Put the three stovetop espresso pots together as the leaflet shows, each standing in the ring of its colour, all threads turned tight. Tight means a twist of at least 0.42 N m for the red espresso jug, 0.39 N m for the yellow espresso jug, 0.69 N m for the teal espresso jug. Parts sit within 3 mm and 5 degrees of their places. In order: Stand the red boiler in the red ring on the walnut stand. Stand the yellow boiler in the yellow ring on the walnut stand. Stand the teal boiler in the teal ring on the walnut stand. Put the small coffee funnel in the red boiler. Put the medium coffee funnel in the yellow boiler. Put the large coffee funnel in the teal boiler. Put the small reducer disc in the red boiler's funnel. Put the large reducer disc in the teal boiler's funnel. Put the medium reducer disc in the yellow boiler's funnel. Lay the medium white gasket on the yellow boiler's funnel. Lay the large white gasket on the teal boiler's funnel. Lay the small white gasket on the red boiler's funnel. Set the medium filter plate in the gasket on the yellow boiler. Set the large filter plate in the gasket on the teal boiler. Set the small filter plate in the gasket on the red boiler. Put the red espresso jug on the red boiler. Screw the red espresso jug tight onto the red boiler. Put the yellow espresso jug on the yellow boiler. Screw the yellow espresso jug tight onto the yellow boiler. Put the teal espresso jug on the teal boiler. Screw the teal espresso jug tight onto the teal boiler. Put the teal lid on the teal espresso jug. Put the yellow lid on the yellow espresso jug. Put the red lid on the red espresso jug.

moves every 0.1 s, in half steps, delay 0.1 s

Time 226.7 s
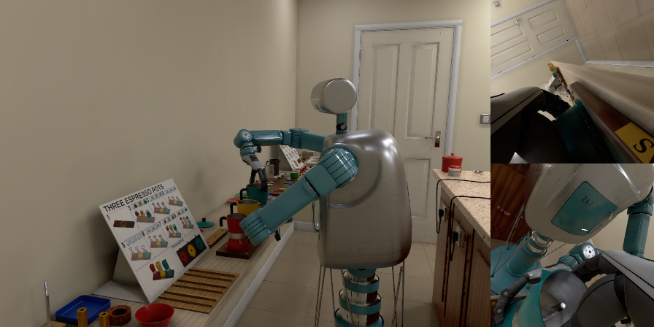C509 R514589662499600499547500412089t515495625i524599625m506599626e564542710 L516625661424534556441500419086t515504625i524402625m506404625e512596549

R504506501
R506502498t503539501i497476502
hold
R499498496
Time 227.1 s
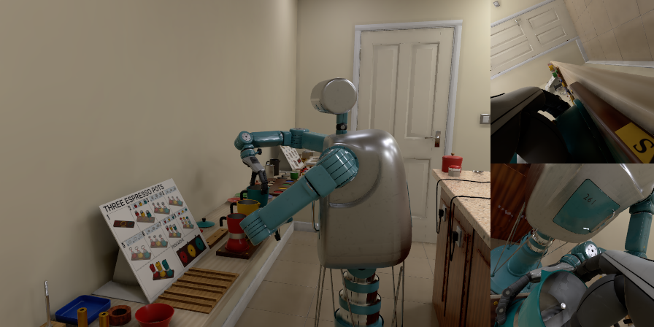C509 R515591662499600499547500412089t515495625i524599625m506599626e564541710 L516625661424534556441500419086t515504625i524402625m506404625e512596549

R496498495
R495498498
R494498502
R496498506
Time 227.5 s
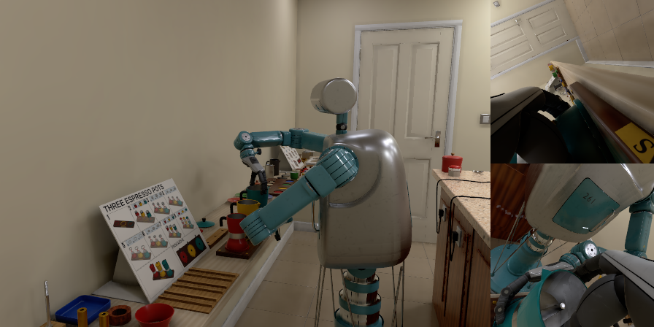C509 R514591661499600500547500412089t516495625i523599625m506599626e564541710 L516625661424534556441500419086t515504625i524402625m506404625e512596549

R500500506t500539501
R502500506
R504500505
R505498502500500500500
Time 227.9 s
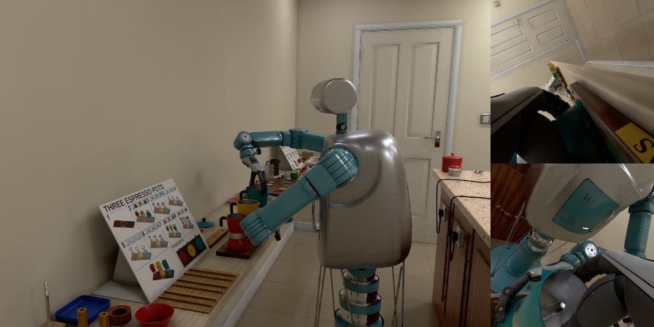C509 R514591662500600499547499412089t516495625i523599625m506599626e564542710 L516625661424534556441500419086t515504625i524402625m506404625e512596549

R506498498
R503500497
R499500498
R496500499
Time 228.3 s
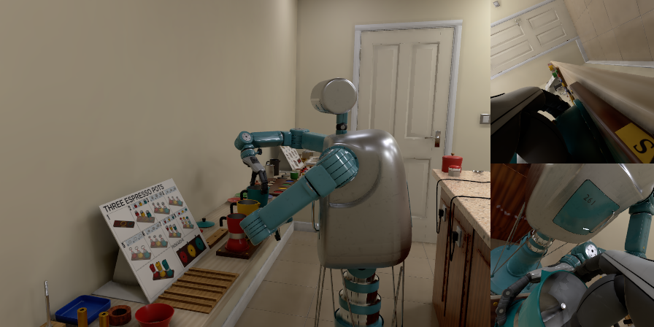C509 R515591662499600499547499412089t515495625i523599625m506599626e565542710 L516625661424534556441500419086t515504625i524402625m506404625e512596549

R496504499
R498506501
R500504500
hold
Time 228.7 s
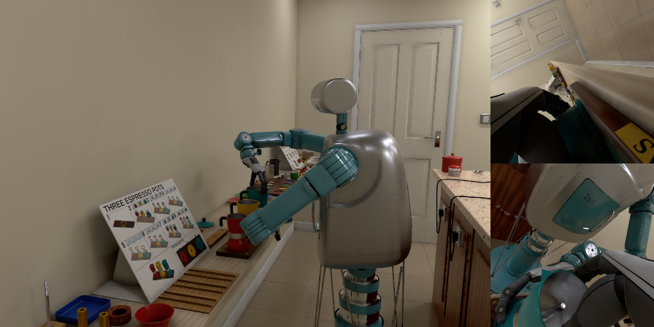C509 R515591662499600499547499412089t515495625i523599625m506599626e564542710 L516625661424534556441500419086t515504625i524402625m506404625e512596549

Rt500538501i499475502
hold
R500504500500504500500
R500504500500520500500 Lt502457498m500520499
R501504502500542500500
R501504502502574499500e559496532
